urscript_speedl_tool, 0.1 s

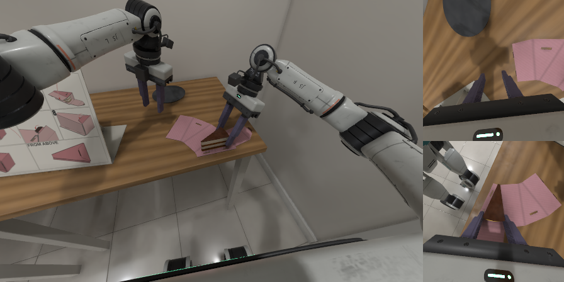R 44 373 352, -36 91 -22, -52 0 86, 56. L -218 311 451, -23 97 6, 91 24 -33, 49. Base. Head -9 49. Camera 401, 0 75 66, 100 0 0

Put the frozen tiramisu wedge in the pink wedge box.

speedl(in_tool([-0.002, 0.002, 0.003, 0.00, 0.00, 0.00]), a=5) # right
rq_move(113) # right
speedl(in_tool([0.000, 0.000, 0.000, 0.00, 0.00, 0.00]), a=5) # left
rq_move(158) # left
set_base([0.000, 0.000, 0.00])
set_head([0.00, 0.00])
